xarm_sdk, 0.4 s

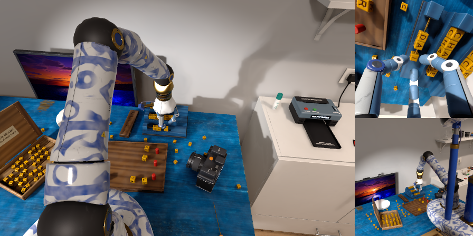R 593 -87 80, 8 -2 -100, 98 -20 8, 25, tips 0 -20 146, 18 10 146, -18 10 147. Base. Camera -78 -167 731, 73 3 -68, 7 -100 3
arm.set_servo_cartesian([593.5, -86.8, 79.6, 175.1, 0.0, 78.6])
arm.set_gripper_position(147)
arm.move_thumb(0.0, -20.1, 146.5)
arm.move_index(17.5, 10.3, 146.4)
arm.move_middle(-17.5, 10.3, 146.9)
base.move(0.0, 0.0, 0.0)

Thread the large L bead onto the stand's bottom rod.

arm.set_servo_cartesian([510.9, -72.7, 110.4, 175.9, 0.1, 55.8])
arm.set_gripper_position(152)
arm.move_thumb(0.0, -21.1, 146.4)
arm.move_index(17.7, 10.4, 146.3)
arm.move_middle(-17.6, 10.5, 146.9)
base.move(-0.1, 0.0, 0.0)
